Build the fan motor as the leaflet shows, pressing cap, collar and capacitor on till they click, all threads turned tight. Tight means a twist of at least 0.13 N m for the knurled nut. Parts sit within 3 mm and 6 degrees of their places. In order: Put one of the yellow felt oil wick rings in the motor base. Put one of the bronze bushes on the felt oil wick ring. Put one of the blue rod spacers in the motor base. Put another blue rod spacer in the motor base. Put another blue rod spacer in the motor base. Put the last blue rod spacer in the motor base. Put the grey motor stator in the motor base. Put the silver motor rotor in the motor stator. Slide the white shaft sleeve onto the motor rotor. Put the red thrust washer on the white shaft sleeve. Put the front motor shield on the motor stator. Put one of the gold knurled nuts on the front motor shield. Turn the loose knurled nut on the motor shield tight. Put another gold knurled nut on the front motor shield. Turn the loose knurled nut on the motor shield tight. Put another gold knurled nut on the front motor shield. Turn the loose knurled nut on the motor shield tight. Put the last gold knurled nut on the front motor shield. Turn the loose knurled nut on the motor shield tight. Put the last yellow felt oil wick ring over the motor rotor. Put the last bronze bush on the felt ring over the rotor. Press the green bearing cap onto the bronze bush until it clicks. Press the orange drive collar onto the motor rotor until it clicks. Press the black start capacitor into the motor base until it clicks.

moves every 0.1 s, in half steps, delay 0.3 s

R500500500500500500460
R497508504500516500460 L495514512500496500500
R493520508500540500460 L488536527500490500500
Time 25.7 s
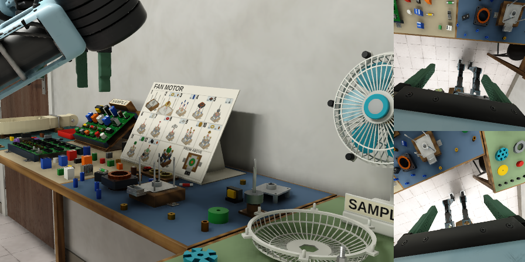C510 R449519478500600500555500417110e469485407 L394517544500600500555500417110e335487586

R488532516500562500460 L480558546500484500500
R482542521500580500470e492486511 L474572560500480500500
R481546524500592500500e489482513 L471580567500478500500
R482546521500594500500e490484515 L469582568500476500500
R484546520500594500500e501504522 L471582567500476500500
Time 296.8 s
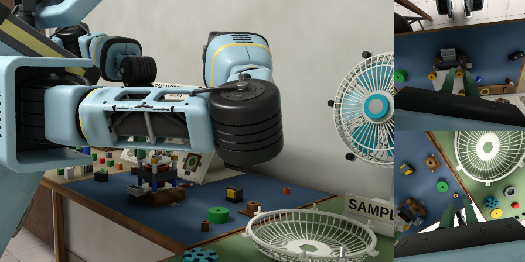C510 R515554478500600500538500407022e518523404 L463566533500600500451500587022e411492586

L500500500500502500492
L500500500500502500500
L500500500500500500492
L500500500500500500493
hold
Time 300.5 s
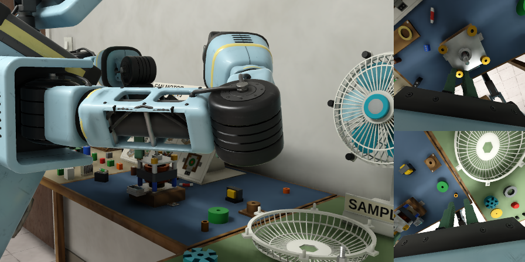C510 R515554477500600500538500407022e518523404 L463566533500600500491500400016e413512592

hold
hold
hold
L500500500500502500510
L500500500500502500507
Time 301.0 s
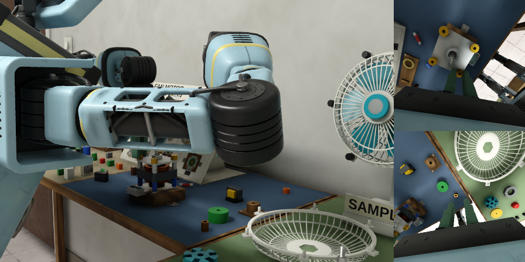C510 R515554478500600500538500407022e518523404 L463566533500600500444500417015e414514592

L500500500500500500500
hold
hold
hold
L503476505500496500500
L505456518500488500528
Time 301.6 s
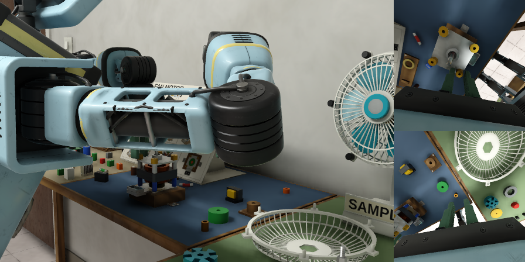C510 R515554478500600500538500407022e518523404 L463566533500600500444500417022e414514592

L514464550500468500500
L523486579500448500500e470488524
L528502596500436500500e468492525
L529516603500432500500
L527536599500434500500
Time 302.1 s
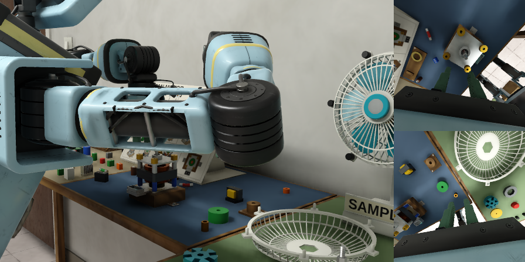C510 R515553477500600500538500407022e518523404 L465559541500600500459500409047e411511593

L525552591500438500500
L524564585502442499500
L523566579502448499500
L518554561502458499500
L513536543500472500500
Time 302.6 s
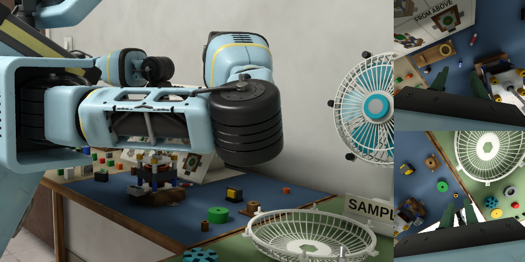C510 R515553478500600500538500407022e518523404 L473568567500600500518500402050e404514599

L505518522500486500500
L501506506
hold
hold
hold
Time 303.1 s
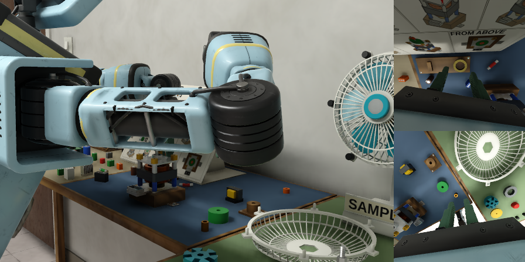C510 R515554478500600500538500407022e518523404 L477578579500600500546500411050e403521601

L501516497
L503532496
L503544496
L502546499
L499538498
L500526500
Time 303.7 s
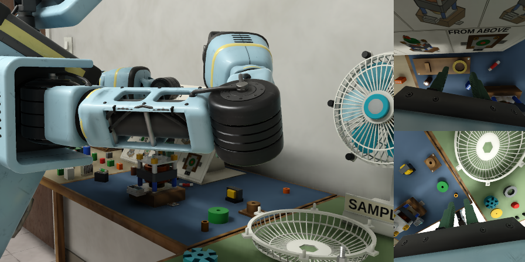C510 R515554477500600500538500407022e518523404 L477582578500600500545500411050e404522601

L500514500
hold
hold
L500500500500500500488
hold
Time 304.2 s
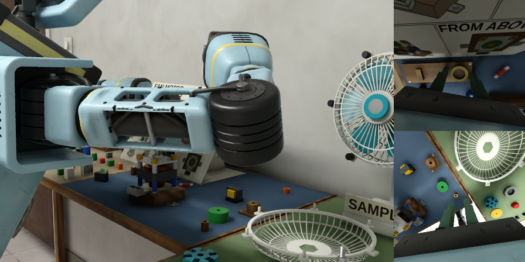C510 R515554478500600500538500407022e518523404 L477590578500600500545500411050e404527600

hold
hold
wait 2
L500470500
L500438496
L500416479500496500500e501450497
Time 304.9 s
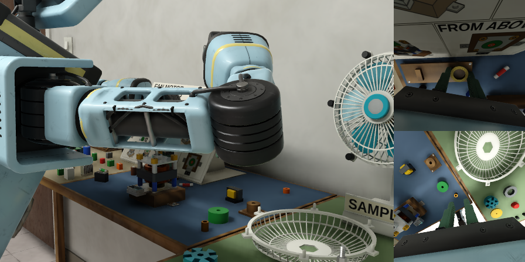C510 R515554478500600500538500407022e518523404 L477590578500600500545500411038e404527600

L497412458500492500500
L497416437500490500500
L496424422500488500500
L496426418500486500500
L496428418500486500500
